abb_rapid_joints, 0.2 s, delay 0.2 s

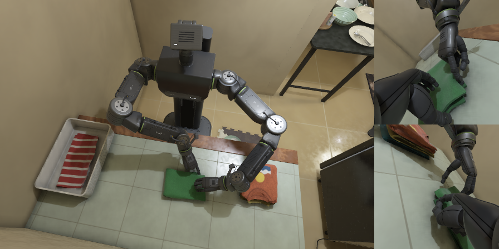R joints 105 7 -115 106 57 -50 81, 455 114 871, 0 0 -100, 80 60 0, 0, tips 28 66 79, 24 92 102, 4 34 54, -9 31 50, -19 31 46. L joints 86 55 -95 86 136 -55 -70, 541 184 899, 3 -25 -97, -14 96 -25, 57, tips 12 -5 104, 18 -74 105, 4 -74 105, -10 -74 103, -23 -73 92. Torso joints 647. Base. Camera 760 122 1909, -46 -7 -89, -18 98 2
T_ROB_R: MoveAbsJ [104.6,7.0,-115.1,106.1,56.8,-49.9,80.6], vmax, fine, tool0;
T_ROB_R: g_MoveTo 0.0;
T_ROB_R: Set_thumb [27.9,65.8,79.2];
T_ROB_R: Set_index [24.3,92.3,101.6];
T_ROB_R: Set_middle [4.5,33.7,54.1];
T_ROB_R: Set_ring [-8.5,31.4,49.7];
T_ROB_R: Set_little [-18.8,31.2,45.6];
T_ROB_L: MoveAbsJ [85.9,55.0,-94.7,85.7,136.2,-54.7,-70.0], vmax, fine, tool0;
T_ROB_L: g_MoveTo 56.6;
T_ROB_L: Set_thumb [12.5,-4.6,104.4];
T_ROB_L: Set_index [17.6,-74.1,105.0];
T_ROB_L: Set_middle [3.5,-73.7,105.1];
T_ROB_L: Set_ring [-10.1,-74.0,102.6];
T_ROB_L: Set_little [-22.7,-72.8,92.3];
Set_torso [646.6];
Set_base [0.0,0.0,0.0];

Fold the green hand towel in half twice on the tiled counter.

T_ROB_R: MoveAbsJ [104.6,6.9,-115.2,105.9,57.1,-49.9,80.4], vmax, fine, tool0;
T_ROB_R: Set_thumb [27.5,66.3,79.5];
T_ROB_R: Set_index [24.0,90.7,102.6];
T_ROB_R: Set_middle [4.4,33.7,54.0];
T_ROB_R: Set_ring [-8.6,31.5,49.6];
T_ROB_R: Set_little [-18.6,31.2,45.6];
T_ROB_L: MoveAbsJ [88.1,53.3,-96.5,84.8,132.6,-53.4,-65.0], vmax, fine, tool0;
T_ROB_L: g_MoveTo 56.8;
T_ROB_L: Set_thumb [12.9,-5.0,104.2];
T_ROB_L: Set_index [17.6,-74.1,105.1];
T_ROB_L: Set_middle [3.5,-73.9,104.7];
T_ROB_L: Set_ring [-10.1,-74.2,102.6];
T_ROB_L: Set_little [-22.8,-75.0,91.4];
Set_base [-0.2,0.1,0.0];
